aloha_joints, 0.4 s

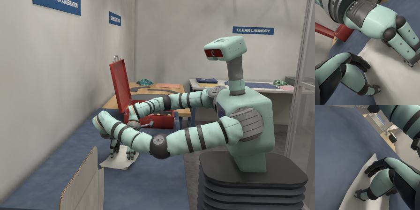R joints 78 44 -63 97 106 -66 1, 506 -7 13, 0 1 -100, 16 99 1, 46, tips 12 10 105, 18 68 105, 4 68 105. L joints 79 17 -36 51 114 -99 -31, 592 -22 13, 0 -1 -100, 16 99 -1, 46, tips 12 -10 104, 18 -68 105, 3 -68 105. Torso joints 188. Base. Camera 389 1188 528, 1 -97 -23, -100 -2 4
[1.384, 0.296, -0.637, 0.897, 1.982, -1.730, -0.535, 0.57, 0.012, -0.010, 0.104, 0.018, -0.068, 0.105, 0.003, -0.068, 0.105, 1.361, 0.765, -1.092, 1.688, 1.848, -1.156, 0.017, 0.57, 0.012, 0.010, 0.105, 0.018, 0.068, 0.105, 0.004, 0.068, 0.105, 0.188, 0.000, 0.000, 0.000]

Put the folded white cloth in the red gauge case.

[1.384, 0.292, -0.636, 0.888, 1.981, -1.727, -0.541, 0.45, 0.012, -0.016, 0.104, 0.018, -0.063, 0.105, 0.003, -0.064, 0.105, 1.359, 0.764, -1.092, 1.683, 1.849, -1.156, 0.012, 0.45, 0.013, 0.015, 0.105, 0.018, 0.063, 0.105, 0.004, 0.063, 0.105, 0.187, 0.000, 0.000, 0.000]
